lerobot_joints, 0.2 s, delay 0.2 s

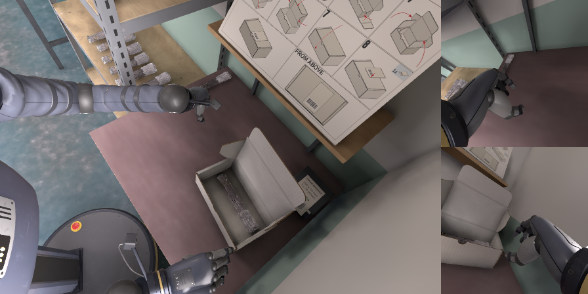R joints -3 22 -35 133 -36 -51 56, 482 -97 918, 69 16 -71, 72 -5 69, 25, tips 15 19 125, 15 75 125, 6 43 75, -10 40 66, -21 39 59. L joints 20 34 -19 112 2 -101 84, 541 342 863, 23 -7 -97, -46 -89 -4, 28, tips 15 -17 124, 15 -77 125, 6 -43 74, -10 -40 66, -21 -39 60. Torso joints 674. Base. Camera 399 -117 1528, 22 42 -88, 96 -23 13
{"right_j1.pos": -3.5, "right_j2.pos": 22.3, "right_j3.pos": -34.6, "right_j4.pos": 132.6, "right_j5.pos": -35.9, "right_j6.pos": -51.3, "right_j7.pos": 56.1, "right_grip.pos": 26, "right_thumb_x.pos": 14.7, "right_thumb_y.pos": 18.7, "right_thumb_z.pos": 124.7, "right_index_x.pos": 15.3, "right_index_y.pos": 74.9, "right_index_z.pos": 125.5, "right_middle_x.pos": 6.2, "right_middle_y.pos": 43.4, "right_middle_z.pos": 74.7, "right_ring_x.pos": -9.6, "right_ring_y.pos": 39.8, "right_ring_z.pos": 66.3, "right_little_x.pos": -20.9, "right_little_y.pos": 39.4, "right_little_z.pos": 59.3, "left_j1.pos": 20.1, "left_j2.pos": 34.2, "left_j3.pos": -18.9, "left_j4.pos": 112.4, "left_j5.pos": 1.7, "left_j6.pos": -101.0, "left_j7.pos": 84.1, "left_grip.pos": 29, "left_thumb_x.pos": 15.2, "left_thumb_y.pos": -17.0, "left_thumb_z.pos": 124.3, "left_index_x.pos": 15.2, "left_index_y.pos": -77.0, "left_index_z.pos": 125.1, "left_middle_x.pos": 6.4, "left_middle_y.pos": -43.4, "left_middle_z.pos": 73.9, "left_ring_x.pos": -9.8, "left_ring_y.pos": -40.3, "left_ring_z.pos": 66.1, "left_little_x.pos": -21.1, "left_little_y.pos": -38.9, "left_little_z.pos": 59.9, "t1.pos": 674.5, "forward.pos": 0.0, "left.pos": 0.0, "turn_left.pos": 0.0}

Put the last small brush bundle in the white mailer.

{"right_j1.pos": -3.3, "right_j2.pos": 22.3, "right_j3.pos": -34.6, "right_j4.pos": 132.8, "right_j5.pos": -35.7, "right_j6.pos": -51.6, "right_j7.pos": 55.9, "right_grip.pos": 26, "right_thumb_x.pos": 14.7, "right_thumb_y.pos": 18.8, "right_thumb_z.pos": 124.7, "right_index_x.pos": 14.7, "right_index_y.pos": 74.6, "right_index_z.pos": 126.0, "right_middle_x.pos": 6.1, "right_middle_y.pos": 43.4, "right_middle_z.pos": 74.8, "right_ring_x.pos": -9.6, "right_ring_y.pos": 39.7, "right_ring_z.pos": 66.3, "right_little_x.pos": -20.7, "right_little_y.pos": 39.4, "right_little_z.pos": 59.2, "left_j1.pos": 27.1, "left_j2.pos": 33.1, "left_j3.pos": -16.2, "left_j4.pos": 95.0, "left_j5.pos": -1.6, "left_j6.pos": -100.7, "left_j7.pos": 90.0, "left_grip.pos": 30, "left_thumb_x.pos": 15.3, "left_thumb_y.pos": -16.5, "left_thumb_z.pos": 124.3, "left_index_x.pos": 15.3, "left_index_y.pos": -77.1, "left_index_z.pos": 125.0, "left_middle_x.pos": 6.4, "left_middle_y.pos": -43.3, "left_middle_z.pos": 73.3, "left_ring_x.pos": -9.9, "left_ring_y.pos": -40.4, "left_ring_z.pos": 66.2, "left_little_x.pos": -20.8, "left_little_y.pos": -38.8, "left_little_z.pos": 60.0, "t1.pos": 673.0, "forward.pos": 0.2, "left.pos": 0.0, "turn_left.pos": 0.0}
